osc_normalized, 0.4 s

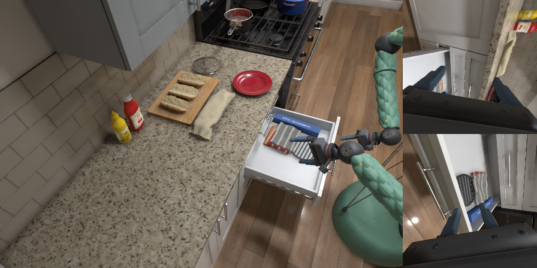R 392 -34 186, 78 1 -62, 62 1 78, 44. L 594 326 431, 84 -7 -53, 52 -12 84, 110. Base. Camera 568 1069 1366, 37 -53 -76, -87 -49 -8

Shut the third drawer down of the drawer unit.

[-0.210, 0.112, -0.177, -0.001, -0.041, 0.013, 0.19, -0.006, 0.325, 0.275, 0.005, -0.005, 0.055, -1.00, 0.000, 0.000, 0.000]
